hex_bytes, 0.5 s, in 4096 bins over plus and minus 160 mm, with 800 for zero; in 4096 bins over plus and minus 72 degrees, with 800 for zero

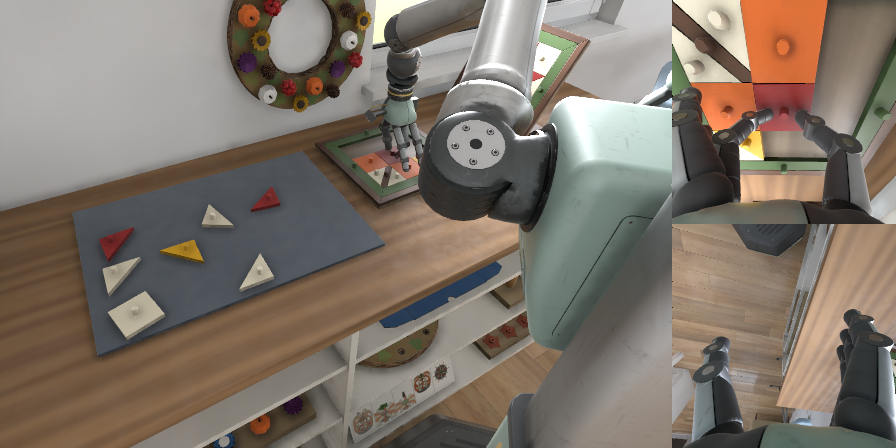R 620 399 703, 0 100 -1, -74 1 67, 126, tips 0 -75 145, 23 74 147, 0 74 147, -23 74 147. L 168 610 980, 1 100 0, -46 1 89, 24, tips 0 22 145, 23 -92 137, 0 -20 146, -23 -93 137. Base. Camera 646, 2 67 74, 100 -3 0

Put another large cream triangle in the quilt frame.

8008008008008008000008008008008008008008008008008008008008097F6779800800800D208007F580E8007BF7CD8008008008007BE7C9800800800
